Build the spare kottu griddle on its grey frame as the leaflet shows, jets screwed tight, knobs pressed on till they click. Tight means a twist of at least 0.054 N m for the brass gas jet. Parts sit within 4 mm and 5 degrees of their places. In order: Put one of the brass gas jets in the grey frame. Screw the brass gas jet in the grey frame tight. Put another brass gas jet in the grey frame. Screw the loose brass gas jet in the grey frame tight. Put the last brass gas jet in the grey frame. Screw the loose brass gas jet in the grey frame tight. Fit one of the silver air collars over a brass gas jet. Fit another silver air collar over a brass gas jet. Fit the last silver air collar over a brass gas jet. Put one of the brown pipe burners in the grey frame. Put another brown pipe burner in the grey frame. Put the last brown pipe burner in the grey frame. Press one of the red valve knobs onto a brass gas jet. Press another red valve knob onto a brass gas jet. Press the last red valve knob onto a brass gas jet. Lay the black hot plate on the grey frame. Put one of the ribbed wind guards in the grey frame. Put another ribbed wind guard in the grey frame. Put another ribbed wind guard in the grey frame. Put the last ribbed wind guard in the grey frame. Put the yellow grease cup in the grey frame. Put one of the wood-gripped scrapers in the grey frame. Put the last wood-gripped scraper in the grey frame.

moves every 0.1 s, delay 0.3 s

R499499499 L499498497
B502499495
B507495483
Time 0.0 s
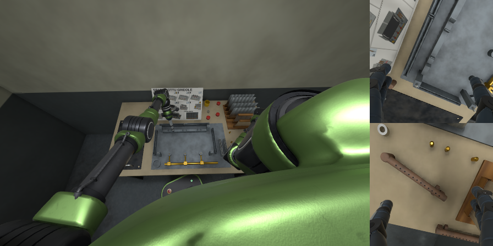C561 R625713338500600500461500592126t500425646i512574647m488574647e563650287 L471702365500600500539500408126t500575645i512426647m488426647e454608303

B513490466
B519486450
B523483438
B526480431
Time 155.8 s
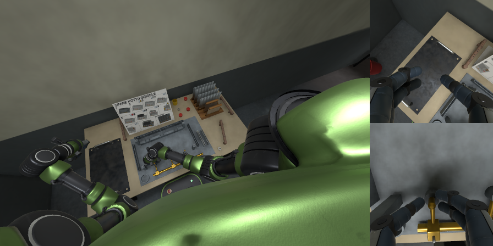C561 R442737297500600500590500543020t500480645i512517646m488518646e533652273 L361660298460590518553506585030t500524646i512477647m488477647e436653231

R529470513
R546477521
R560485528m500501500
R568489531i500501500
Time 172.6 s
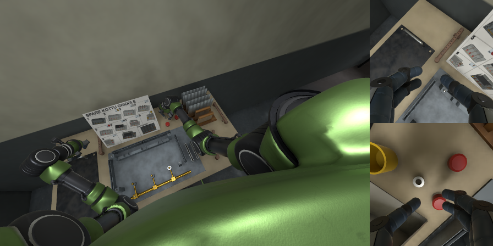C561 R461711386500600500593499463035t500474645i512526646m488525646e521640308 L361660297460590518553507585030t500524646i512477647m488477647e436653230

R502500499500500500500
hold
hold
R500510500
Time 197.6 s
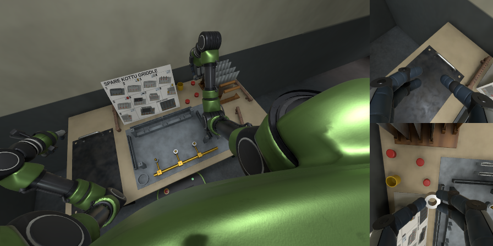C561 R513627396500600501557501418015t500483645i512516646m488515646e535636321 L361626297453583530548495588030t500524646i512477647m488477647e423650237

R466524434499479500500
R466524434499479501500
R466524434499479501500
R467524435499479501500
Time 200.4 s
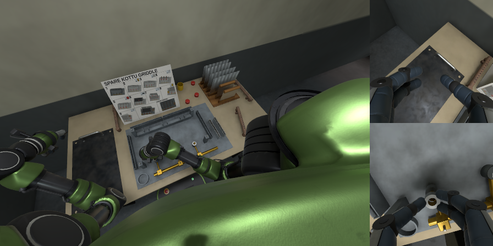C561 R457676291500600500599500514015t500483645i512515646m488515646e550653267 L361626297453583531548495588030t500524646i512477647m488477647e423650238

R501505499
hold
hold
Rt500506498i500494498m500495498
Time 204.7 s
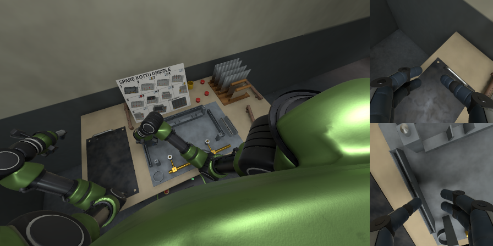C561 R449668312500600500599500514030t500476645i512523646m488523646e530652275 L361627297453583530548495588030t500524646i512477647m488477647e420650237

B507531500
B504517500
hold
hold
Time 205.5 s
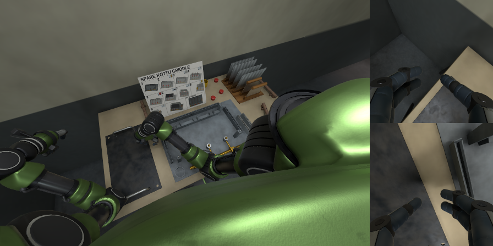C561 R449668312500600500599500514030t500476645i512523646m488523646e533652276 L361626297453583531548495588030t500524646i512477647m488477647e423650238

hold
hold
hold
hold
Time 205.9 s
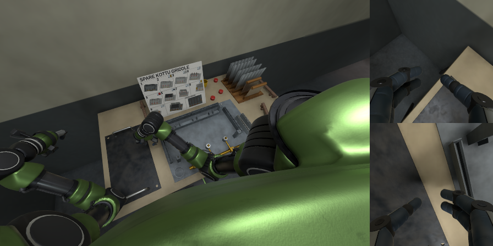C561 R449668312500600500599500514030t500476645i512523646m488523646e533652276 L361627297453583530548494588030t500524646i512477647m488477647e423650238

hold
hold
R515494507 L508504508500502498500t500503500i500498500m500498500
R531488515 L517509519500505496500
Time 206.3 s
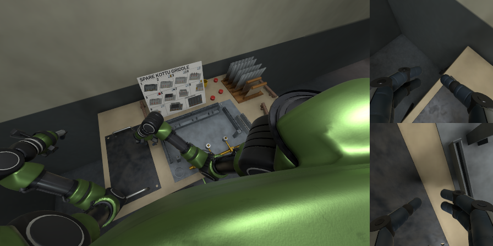C561 R449668312500600500599500514030t500476645i512523646m488523646e533652276 L361626297453583531548495588030t500524646i512477647m488477647e423650238

R550481525502501501500 L530517534499509493500
R561476532503503501500 L539523545499512491500
R567474537506505501500 L545528552499514489500
R568473539508506501500 L546530555498516487500
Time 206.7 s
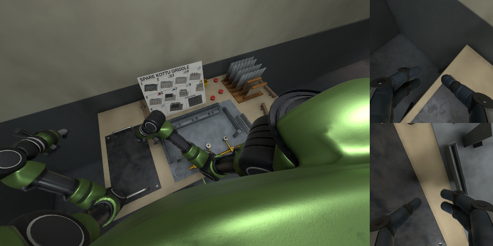C561 R455666315500600500599500514030t500476645i512523646m488523646e536653275 L364629301457584532550493586034t500526646i512475647m488475647e424650239

R568473540511507501500 L546530556498517486500
R567473541512508500500 L546530557497518485500
R566473543513509500500 L546530557496518485500
R566473544514510500500 L547531557495519485500
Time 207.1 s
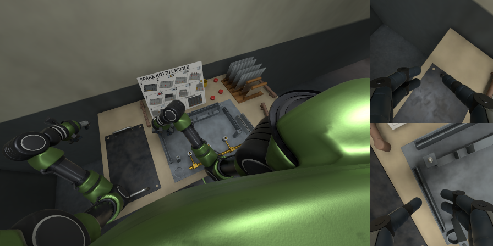C561 R476657327497600507600502509030t500476645i512523646m488523646e542653273 L378638319474590535563488577035t500527646i512475647m488475647e426650243

R565474544514511500500 L546531557495519485500
R565474544515511500500 L546531557495519486500
R565474544515511499500 L546532557494518486500
R565473544515510498500 L545533557494517487500
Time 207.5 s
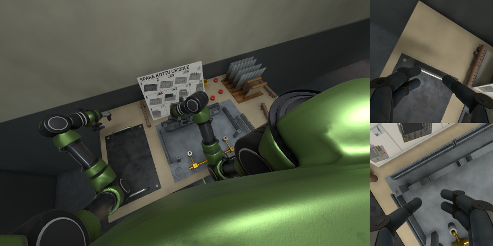C561 R498648342497597522600503499030t500476645i512523646m488523646e544653273 L394649338497594533575480563035t500527646i512475647m488475647e425647252

R565473545514510498500 L545534556493516488500
R565473544514510498500 L543534554494515490500
R566474543513510498500 L536532544495513492500
R565474541512509498500 L527528533496509494500
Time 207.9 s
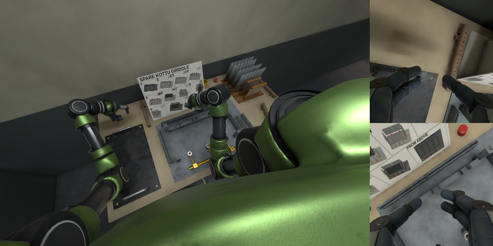C561 R520639358501592538599505487030t500476645i512523646m488523646e545653279 L410661358519595524583472548035t500527646i512475647m488475647e423641266

R557477534510507498500 L515518518498505496500
R546481526508506498500 L507509508
R528488515
hold
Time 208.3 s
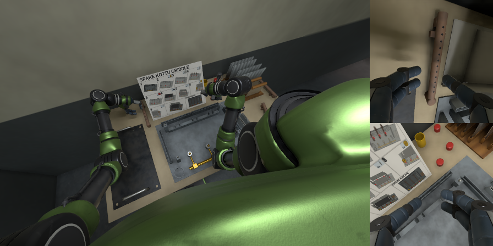C561 R542630373507586550597506477030t500476645i512523646m488523646e550651289 L422672372530594514586467539035t500527646i512475647m488475647e423633278

hold
R500499499
hold
hold
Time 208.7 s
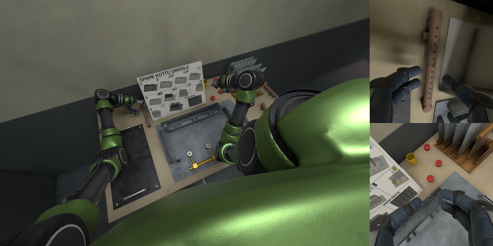C561 R551627378510583554596506474030t500476645i512523646m488523646e552650292 L423673373531594514586466538035t500527646i512475647m488475647e422632279

hold
hold
R499499498
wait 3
L503510500500501500500
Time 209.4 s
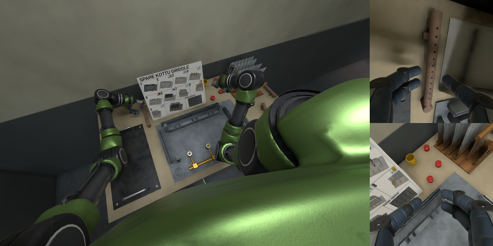C561 R551627378510583555596506474030t500476645i512523646m488523646e552650292 L423673373531594514586466538035t500527646i512475647m488475647e422632279

L507520501t500496500i500505500m500505500
L510529502t500495500
L510528502t500495500i500505500m500505500
L506520501t500495500i500505500m500505500
Lt500495500i500505500m500505500
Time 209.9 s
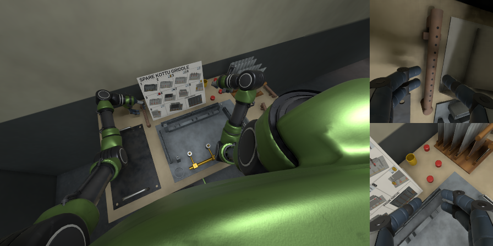C561 R551627378510583555596506474030t500476645i512523646m488523646e552650292 L424677374532594513586466537031t500525646i512477647m488477647e423632279

Lt500495500i500505500m500505500
Lt500495500i500505500m500505500
Lt500496499i500504499m500504499
Lt500486494i500511496m500511496
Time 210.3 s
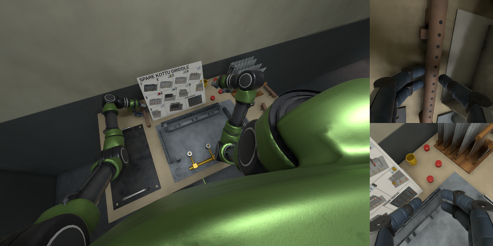C561 R551627378510583555596506474030t500476645i512523646m488523646e552650292 L426684374532594513586466537020t500519646i512482647m488482647e424632279

Lt500477488i500518492m500518492
L500497499t500474487i500520491m500520491
L500488497t500475487i500521490m500521490
L501477492t500476488
L503465478
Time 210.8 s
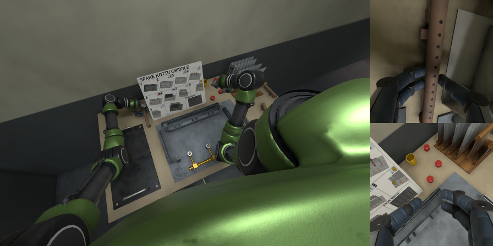C561 R551627378510583555596506474030t500476645i512523646m488523646e552650292 L426684374532594513586466537015t500516645i512484647m488484647e424632279

L506459463i500521491
L512458448
L519461441
L527466437
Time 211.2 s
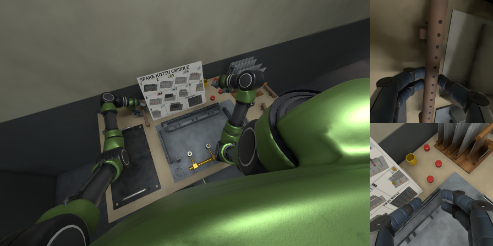C561 R551627378510583555596506474030t500476645i512523646m488523646e552650292 L427676370531594514586466537014t500516644i512484646m488484647e425637274

L534470438
L541473440
L547476442
L552480445
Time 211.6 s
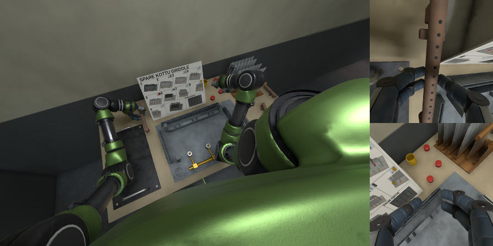C561 R551626378510583555596506474030t500476645i512523646m488523646e552650292 L434663352531594514586466537014t500516644i512484647m488484647e431646259

L556483449
L561487454
L565489459
L568493466
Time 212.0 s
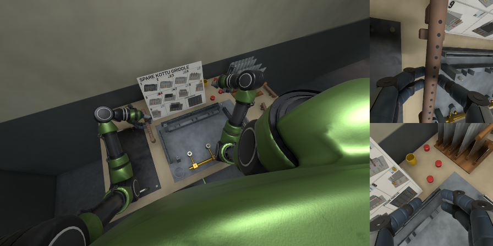C561 R551627378510583555596506474030t500476645i512523646m488523646e552650292 L449656333531594514586466537014t500516644i512484647m488484647e439651244

L570496473
L570503484
L568509495
L555519509
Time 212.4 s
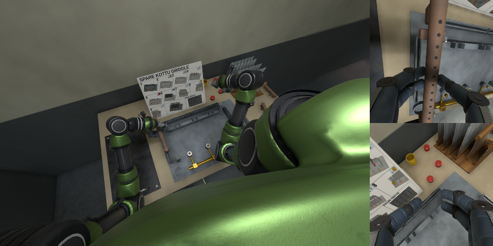C561 R551627379510583555596506474030t500476645i512523646m488523646e551650293 L471653320531594514587466537014t500516644i512484647m488484646e444653232

L539527518
L521533519
L509534515
L502524507
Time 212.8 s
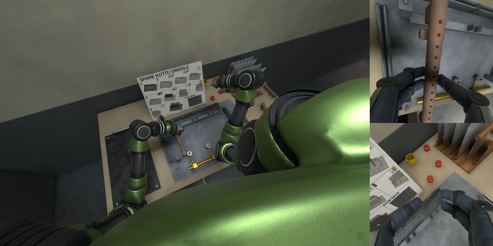C561 R551627379510583555596506474030t500476645i512523646m488523646e551650293 L493657319531594513587467537014t500516644i512484647m488484647e446653232

hold
L499503500
L500500500501500500500
hold
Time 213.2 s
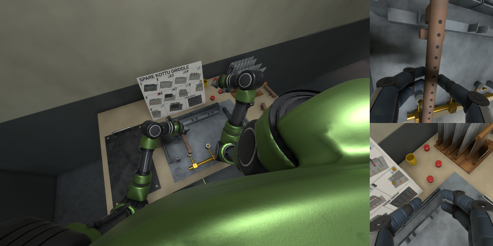C561 R551627379510583555596506474030t500476645i512523646m488523646e551650292 L497667324531594513586466537014t500516644i512484647m488484647e446653232

hold
L499503499
L498508499t500477489i500522490m500522490
L498512499
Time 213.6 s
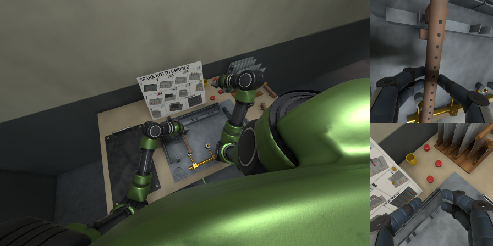C561 R551627379510583555596506474030t500476645i512523646m488523646e551650293 L497668324531594514586466537014t500516644i512484647m488484647e446653232

L499513499
L500513498
L500512498
hold
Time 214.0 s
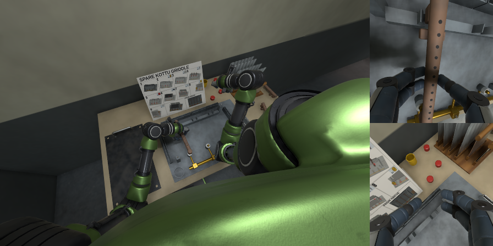C561 R551627379510583555596506474030t500476645i512523646m488523646e551650293 L496670324531594514586466537014t500516644i512484646m488484647e446653230

L499503499
hold
hold
hold
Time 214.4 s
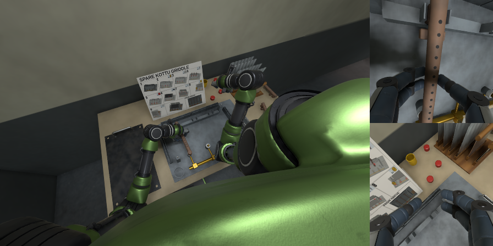C561 R551627379510583555596506474030t500476645i512523646m488523646e551650293 L496674324531594514586466537014t500516644i512484646m488484646e446653229

L500501499t500488495i500511496m500511496
Lt500499500i500501500m500501500
Lt500501500i500499500m500499500
Lt500502500i500497500m500497500
Lt500503500i500496500m500496500
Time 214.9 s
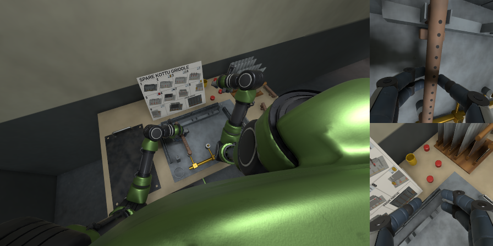C561 R551627379510583555596506474030t500476645i512523646m488523646e551650293 L496675324531594514586466537015t500517645i512484647m488484646e446653229

Lt500505500i500494500m500494500
Lt500506500
Lt500504500
Lm500498500
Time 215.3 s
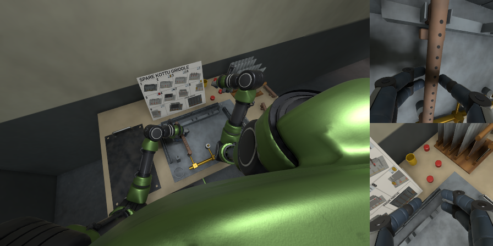C561 R551627379510583555596506474030t500476645i512523646m488523646e551650293 L496675324531594514586466537022t500520645i512481647m488481647e445653229

hold
R504501499500496500500t500498500i500502500m500503500 L497492498
R512504498499489501500 L493480496
R525510496501481504500 L483469494
R537515494506477508500 L469465491m500501500
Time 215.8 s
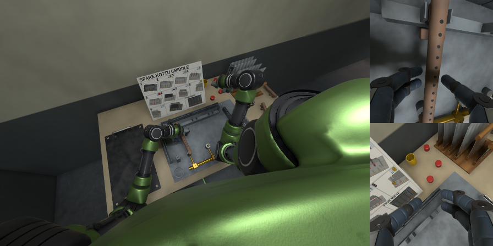C561 R551627379510583555596506474030t500475645i512523646m488523646e552650293 L496675324531594514586466537031t500525645i512477647m488477647e446653229

R550522492514476513500 L452467490
R562527491523480518500 L438471488
R566529490527486513500 L428474488t500499500
R561527490528493502500 L422477489
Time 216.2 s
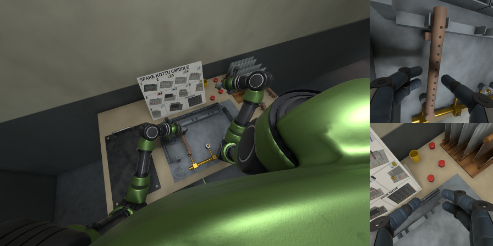C561 R559630378494582558599511495035t500474646i512525646m488525647e557650290 L490665322532594514586465537031t500525645i512477647m488477647e445653229

R549522491525498485500 L420478490
R535517493521500470500 L420479490500499501500
R524512495516499459500 L420479489502495504500
R516508496513498453500 L421479489505490508500
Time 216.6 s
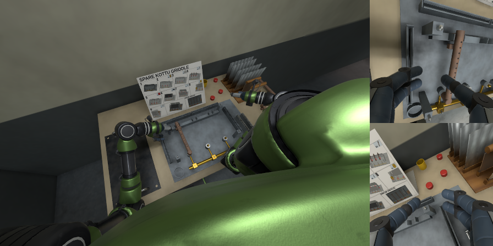C561 R580640376474559576596521516035t500474646i512525646m488525647e559652281 L466656319532594514586465537030t500524645i512477647m488477647e443653231

R511506497510496451500 L422479487507484512500
R509504497507494450500 L423478486508480515500
R507503497503491450500 L423478486509476517500
R506502498500489451500 L424478485509475519500
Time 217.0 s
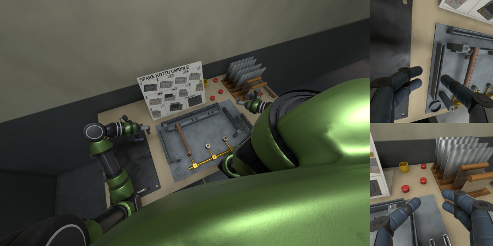C561 R590644375498549587595473518035t500474646i512525646m488526647e553653275 L439649316527594520585467541030t500524645i512477647m488477647e439653234

R506503498497487452500 L424478485508474520500
R506502499494485452500 L425478484507473521500
R506502498491484453500 L425478483506474521500
R506502498487483455500 L425478481505475521500
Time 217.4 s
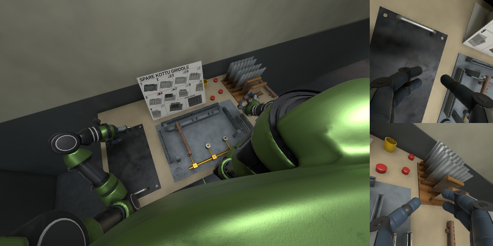C561 R593645374515541590561425524035t500474646i512525646m488525647e548653271 L413642312501594534576477560030t500524645i512477647m488477647e437653233

R507502498483483457500 L425477479503478519500
R507501499479483459500 L426477478502481516500
R507501499475482461500 L432478479501486512500
R507501500471482463500 L442482480
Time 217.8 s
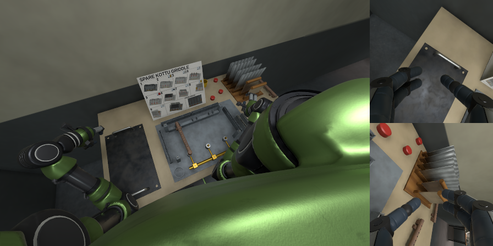C561 R595646374519541589508409540035t500474646i512525646m488525647e547653270 L387635306470588536559488580030t500524645i512477647m488477647e434652234

R508501500468483466500 L459487484
R509502500464484469500 L478493490
R510502500462485472500
R512503500459485475500
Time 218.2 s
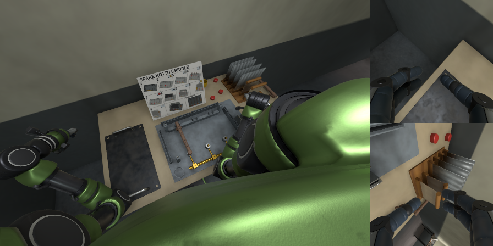C561 R598647374523556579458432561035t500474646i512525646m488526647e550653277 L364628299454583531548494587030t500524645i512477647m488477647e424650237

R516505500457486479500
R520507500455488484500
R527511500453490490500
R536515500451492497500
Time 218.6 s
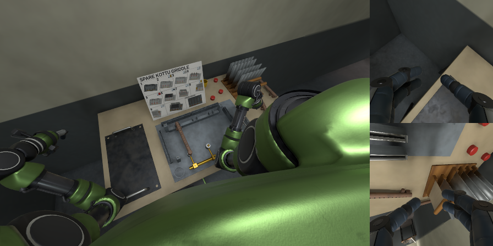C561 R601649374533578554431481570035t500474646i512525646m488526647e552651289 L361627298454583531548494588030t500524645i512477647m488477647e423650238

R548520499453495506500
R558525497459498515500
R558525495470496516500
R550523493484488510500
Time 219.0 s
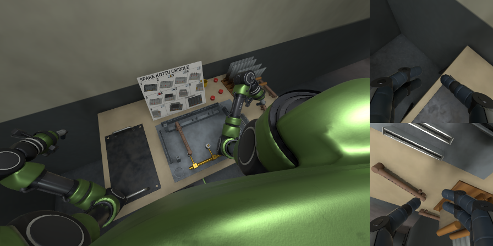C561 R611654373538592509423526558035t500474646i512525646m488526647e558645306 L361627297454583531548494588030t500524645i512477647m488477647e423650237

R542521492495476503500
R541524492503464497500
R539525492506460495500 L498500498
R533525494507463495500
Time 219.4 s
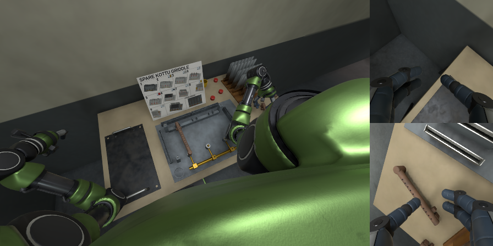C561 R629662371524595479414531542035t500474646i512525646m488526647e567639312 L361626297453583531548494588030t500524645i512477647m488477647e422650237

R522519496506473497500
R511512498505484498500
hold
R500500499502498499500
